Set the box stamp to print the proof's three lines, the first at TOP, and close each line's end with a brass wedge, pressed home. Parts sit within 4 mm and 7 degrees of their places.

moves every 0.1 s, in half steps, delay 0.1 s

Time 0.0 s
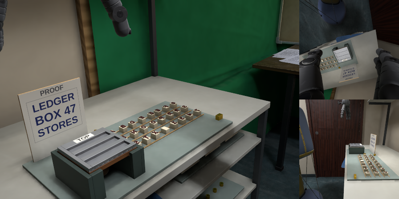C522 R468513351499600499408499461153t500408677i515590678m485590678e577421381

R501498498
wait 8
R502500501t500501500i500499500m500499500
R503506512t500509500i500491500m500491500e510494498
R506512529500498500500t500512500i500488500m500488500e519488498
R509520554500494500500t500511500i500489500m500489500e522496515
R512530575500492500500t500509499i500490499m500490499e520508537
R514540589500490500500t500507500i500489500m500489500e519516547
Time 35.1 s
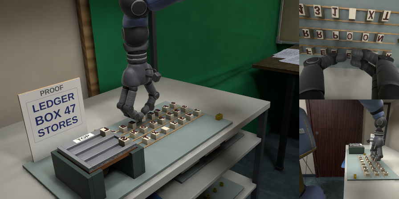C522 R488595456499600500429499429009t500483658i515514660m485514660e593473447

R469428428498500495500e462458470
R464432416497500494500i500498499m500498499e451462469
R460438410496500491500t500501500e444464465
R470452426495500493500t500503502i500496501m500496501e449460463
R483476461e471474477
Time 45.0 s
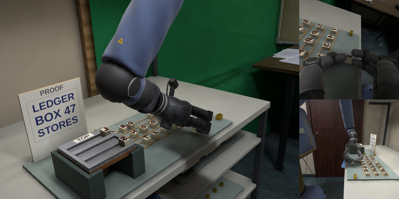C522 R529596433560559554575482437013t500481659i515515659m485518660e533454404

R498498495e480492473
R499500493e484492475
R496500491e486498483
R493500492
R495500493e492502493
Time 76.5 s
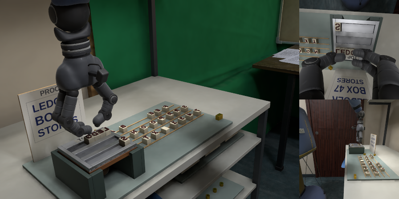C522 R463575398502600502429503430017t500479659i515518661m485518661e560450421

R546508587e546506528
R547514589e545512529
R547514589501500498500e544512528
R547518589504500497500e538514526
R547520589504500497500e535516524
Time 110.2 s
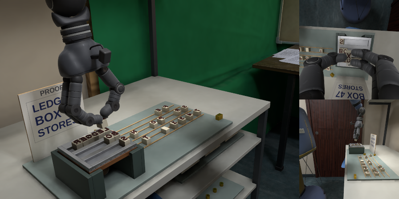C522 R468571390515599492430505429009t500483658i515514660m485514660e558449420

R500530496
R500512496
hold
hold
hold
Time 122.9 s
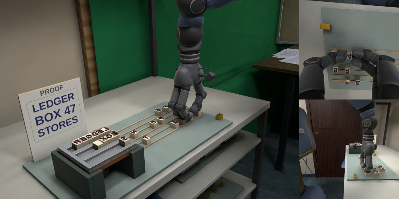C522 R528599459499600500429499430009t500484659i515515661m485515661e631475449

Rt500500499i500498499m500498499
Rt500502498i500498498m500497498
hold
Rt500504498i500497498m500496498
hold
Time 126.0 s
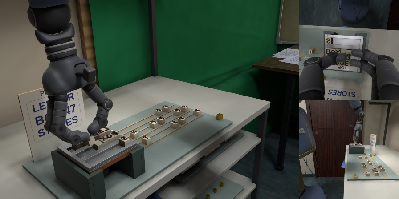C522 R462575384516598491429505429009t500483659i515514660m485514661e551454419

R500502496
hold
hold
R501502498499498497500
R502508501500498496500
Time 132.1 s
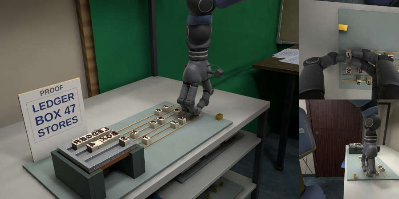C522 R535599466498600501429499429009t500483658i515514660m485514660e638477449

R493464492
R478450474
R460442456499500497500e466466491
R447442439e447460489
R438444430497500496500e440464490
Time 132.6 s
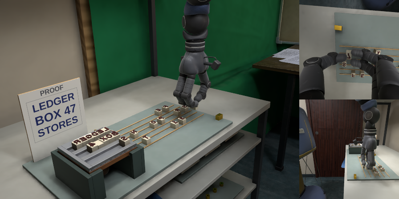C522 R530588460499600500429499429009t500483659i515514660m485514660e632469446

R436450426497500496500e435468490
R436452426497500496500e429470488
R434454425497500496500e427472488
R432456424496500495500e425472484
R433460422496500495500e425474482
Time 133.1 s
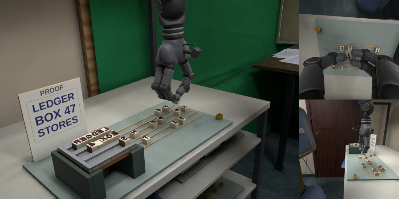C522 R513575441503600499429501429009t500483659i515514660m485514660e613459442

R433460422497500496500e421458469
R432462424497500496500e418446458
R431462421496500495500e417458459
R431466421496500495500e420478468
R431470421496500495500e420488472
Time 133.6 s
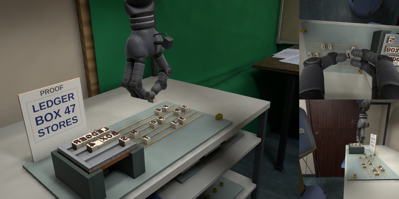C522 R494566420507600496429502429009t500483659i515514660m485514660e591448432

R431470421497500496500e419488469
R430472419497500496500e418486462
R430476419497500496500e417470443
R430484419497500496500e418472442
R428492420497500496500e417490452
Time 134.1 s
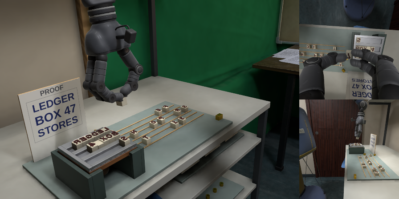C522 R476559400512599494430504429009t500483659i515514660m485514660e569441419

R431506421497500496500e416512466
R437530432e421528477
R451552444498500499500e431542492
R472566464498500499500e449548506
R488564484498500499500e469544515
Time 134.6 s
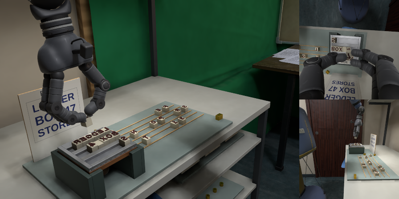C522 R460567382515599492430505429009t500483659i515514660m485514660e550447413

R498548495e482534515
R501532498e492524514
R499514497
hold
hold
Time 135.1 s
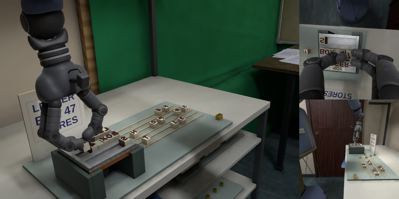C522 R459577381516598491430505429009t500483659i515514660m485514660e547452415

hold
R501502498
R503506499502502496500
R503506499
R501504498503500499500t500504498m500498500
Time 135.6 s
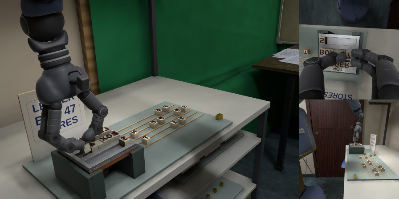C522 R460578381517598492429506430009t500483659i515514660m485514660e546453414

R501502498504500505500
R503500499509500509500
R505502498516500516500
R506502494519500519500
R504502493513500514500
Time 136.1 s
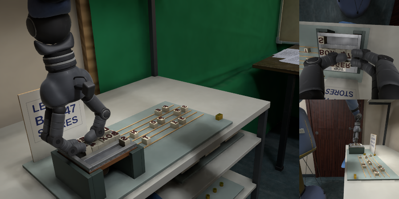C522 R460579382507600502429506430009t500483659i515514661m485514661e550451416

hold
R499500497
hold
hold
hold
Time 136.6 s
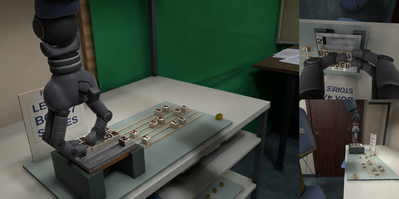C522 R460579382504600504428506430009t500483658i515514661m485514661e551451416

R502498496t500502499i500498499m500498499
Rt500501500i500499500m500499500
Rt500499500i500501500m500501500
Rt500498500i500502500m500502500
R504488502t500496500i500504500m500504500
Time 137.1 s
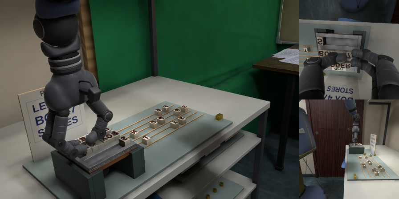C522 R461579381504600504428506430010t500483658i515515661m485515661e551450416

R509478509t500496500i500504500m500504500
R524478527499500502500t500498500e537488516
R542488548i500502499m500502499e555492528
R556496569498500504500e575500543
R562502579498500504500i500500499m500500499e584508550
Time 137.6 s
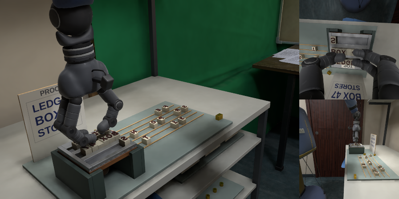C522 R469576392503600503428504430017t500479658i515519660m485519660e563448422

R564504583498500504500e588514552
R565510581496500503500e587518550
R564518578496500503500e584522546
R561528576498500504500e575528541
R554544568e560534537
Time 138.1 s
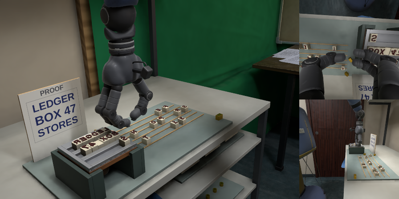C522 R486581414499600500429499430017t500479658i515519660m485519660e586453434

R546556557e538540534
R528564536e514542528
R513562514e496540523
R504548502e490530515
R501530498
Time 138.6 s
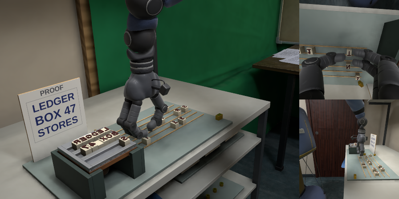C522 R493597423499600500428499430017t500479658i515519660m485519660e590462441

R500512496
R500502496
hold
hold
Rt500505500i500495500m500495500
R497496496
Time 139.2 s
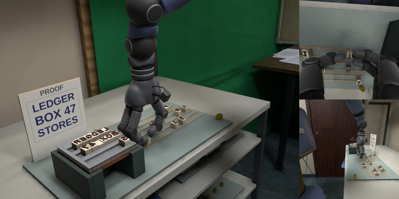C522 R493599423499600500428499430017t500480658i515519660m485519660e590463441

Ri500495500m500495500
Rt500504500i500495500m500495500
Rt500499500i500499500m500499500
Rt500501498i500498498m500498498
Rt500502497
Rt500504498i500497499m500497499
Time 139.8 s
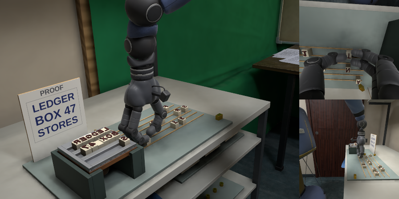C522 R493598423499600500428499430009t500483659i515514660m485514660e590463441

hold
hold
R499482497
R498462495
R491440479499500497500
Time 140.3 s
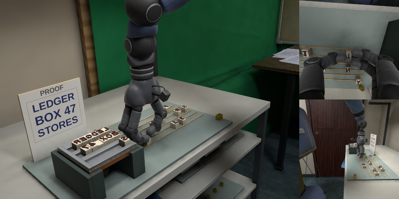C522 R492596423499600500428499430009t500483659i515514661m485514661e591461440

R484424462497500494500e485460474
R476420444496498491500e469454465
R470420434496498491500e462456461
R468426425494500490500e454460459
R467428423494500490500e450464459
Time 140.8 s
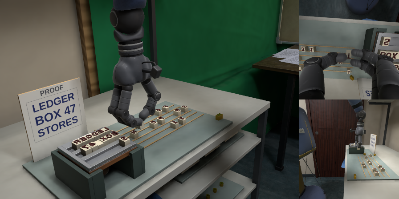C522 R487577411504600497429501429009t500483659i515514661m485514661e583449431

R465438417494500490500e445470459
R464450416494500490500e441478458
R469476424494500490500e441494470
R474504436495498493500e445508484
R482534458496498495500e454526500
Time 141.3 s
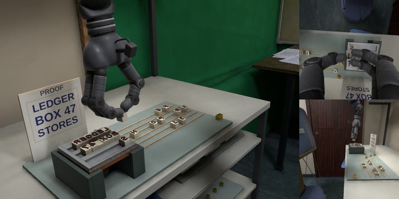C522 R479565390513599493430504429009t500483659i515514661m485514661e569444421

R491552479497500496500e465536510
R499550493e478534515
R500534496
R500514496
hold
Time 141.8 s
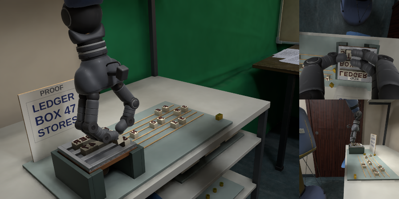C522 R477576386515598491430505429009t500483659i515514661m485514661e563450423

hold
hold
R500502500496500503500
R502506501494500503500
R504506502495500502500
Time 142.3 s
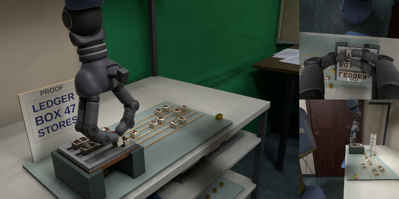C522 R477577386514598489430503429009t500483659i515514661m485514661e565452425

R502502501
R501500498504500505500
R501500498509500509500
R505502496516500516500
R507504495520500518500
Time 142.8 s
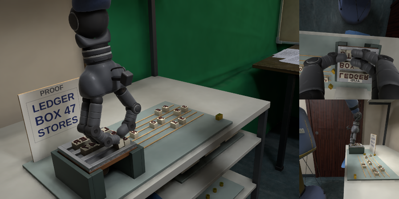C522 R478578387511599491430501429009t500483659i515514661m485514661e567452426

R506502494514500512500
hold
R499498497
hold
Rt500503499i500498499m500498499
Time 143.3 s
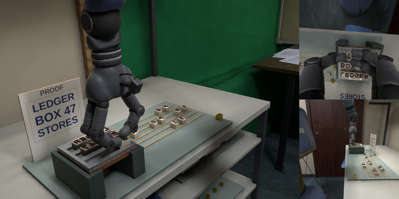C522 R478579387502600500430502429009t500483659i515514661m485514661e570450426

Rt500501500i500499500m500499500
R500498496t500499500i500501500m500501500
Rt500497500i500502500m500502500
R499496497t500496500i500504500m500504500
R500484500t500496500i500504500m500504500e507490495
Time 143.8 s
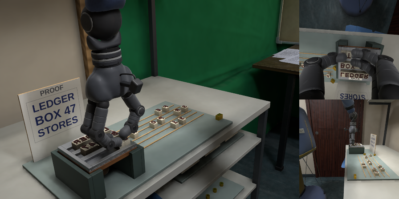C522 R479579386502600500430502429010t500482659i515515661m485515661e570450427

R503472506t500498500i500504500m500504500
R511474526i500502500m500502500
R518486551t500501499i500501499m500501499
R525502575
R529512589t500501500e547512526
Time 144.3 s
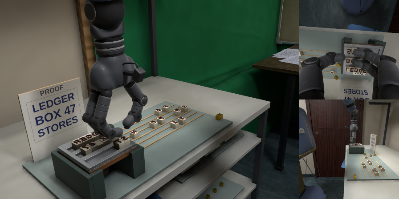C522 R481575395502600500430501429018t500479659i515519660m485519660e578449429

R532518592503500499500e544512524
R530520591504500500500e539516524
R529524589e536522526
R531526590504500500500e534524525
R531530590e530524523
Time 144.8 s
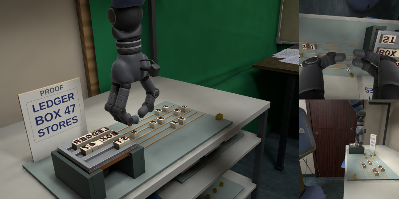C522 R488580417502600501430502429017t500480659i515519660m485519660e587452434

R530532587e527526522
R527534583503500499500e527546533
R526538578e527564542
R522542560504500500500e518556535
R515542540e505538521
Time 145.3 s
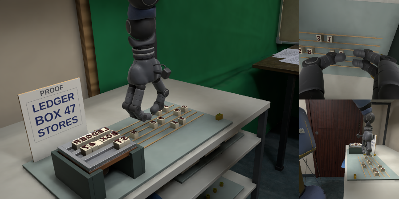C522 R496590441502600502430503429017t500480659i515519660m485519660e596462442

R507534517503500499500
R501526503
hold
R500502496
hold
